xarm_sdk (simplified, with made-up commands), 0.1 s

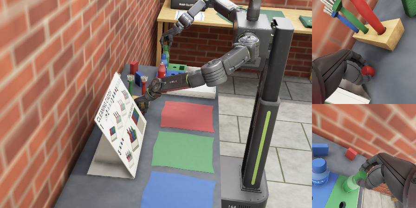R 510 -180 184, 4 15 -99, 97 -24 0, 20, tips 12 21 104, 20 53 106, 5 55 105, -9 36 47, -18 35 42. L 564 353 23, 4 13 -99, -95 32 0, 21, tips 12 -22 104, 20 -55 105, 6 -55 106, -8 -36 47, -18 -35 43. Base. Camera 292 1920 996, 11 -86 -50, -99 -15 4
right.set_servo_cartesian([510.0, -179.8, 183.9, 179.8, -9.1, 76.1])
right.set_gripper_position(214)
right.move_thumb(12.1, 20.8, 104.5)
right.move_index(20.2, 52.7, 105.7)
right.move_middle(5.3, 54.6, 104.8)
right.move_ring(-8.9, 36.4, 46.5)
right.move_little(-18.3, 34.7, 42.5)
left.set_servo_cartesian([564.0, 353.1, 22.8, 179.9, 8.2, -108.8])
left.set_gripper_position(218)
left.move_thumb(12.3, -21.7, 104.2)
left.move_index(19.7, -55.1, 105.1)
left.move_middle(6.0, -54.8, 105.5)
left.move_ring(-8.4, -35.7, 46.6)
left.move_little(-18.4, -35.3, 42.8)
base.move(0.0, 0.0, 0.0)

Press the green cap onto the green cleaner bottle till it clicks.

right.set_servo_cartesian([510.2, -179.7, 179.4, 179.8, -9.1, 76.1])
right.set_gripper_position(54)
right.move_thumb(14.3, 39.1, 99.4)
right.move_index(18.4, 42.8, 102.6)
right.move_middle(5.0, 46.4, 101.7)
right.move_ring(-8.6, 36.2, 46.6)
right.move_little(-17.9, 34.7, 42.5)
left.set_servo_cartesian([564.0, 353.3, 22.8, 179.9, 8.2, -108.8])
left.set_gripper_position(53)
left.move_thumb(14.2, -43.6, 97.3)
left.move_index(18.0, -43.1, 101.3)
left.move_middle(5.0, -45.6, 101.4)
left.move_ring(-8.5, -35.9, 46.3)
left.move_little(-18.1, -35.3, 42.8)
base.move(0.2, -0.1, 0.0)
